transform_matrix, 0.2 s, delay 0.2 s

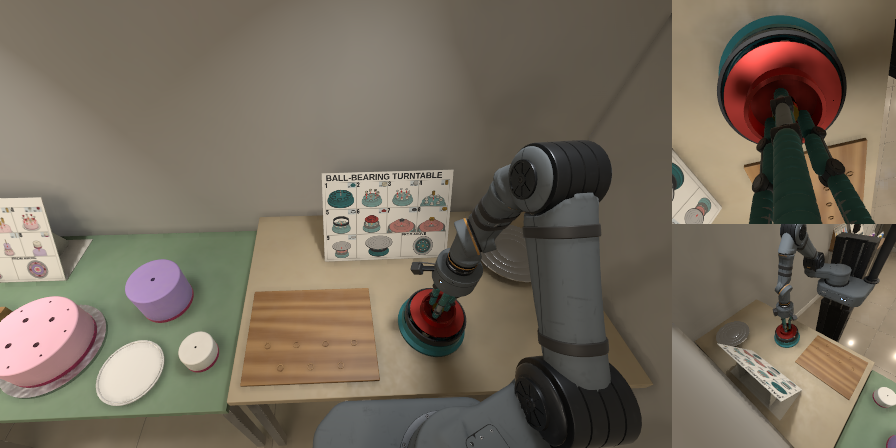R 425 -123 106, 0 0 -100, -87 -50 0, 28. Base. Camera 20 167 879, 68 -2 -73, -3 -100 0
matrix: 0.498 -0.867 0.003 0.425 -0.867 -0.498 0.003 -0.123 -0.001 -0.004 -1.000 0.106; gripper: 0.028
base: 0.000 0.000 0.000

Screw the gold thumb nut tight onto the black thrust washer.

matrix: -0.309 -0.951 0.004 0.425 -0.951 0.309 0.001 -0.124 -0.002 -0.003 -1.000 0.106; gripper: 0.024
